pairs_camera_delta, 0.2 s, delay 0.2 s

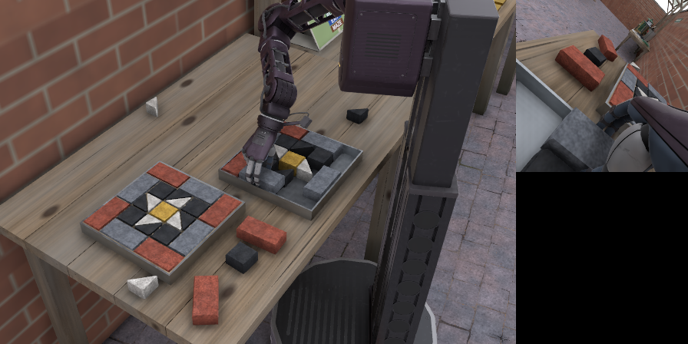R 9 6 1457, 0 76 65, -56 54 -63, 45, tips 12 10 105, 20 67 106, 5 68 105, -8 36 47, -18 35 43. Base. Camera 1002, 0 -76 -65

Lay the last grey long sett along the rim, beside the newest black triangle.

position x=-1 y=-1 z=-1 rotation rx=-0.1 ry=+0.0 rz=+0.0 grip=+5 thumb thumb_x=+0 thumb_y=-4 thumb_z=+0 index index_x=+0 index_y=+3 index_z=+0 middle middle_x=+0 middle_y=+3 middle_z=+0 ring ring_x=+0 ring_y=-1 ring_z=+0 little little_x=+1 little_y=-1 little_z=+1 | base forward=+0 left=+0 turn_left=+0.0
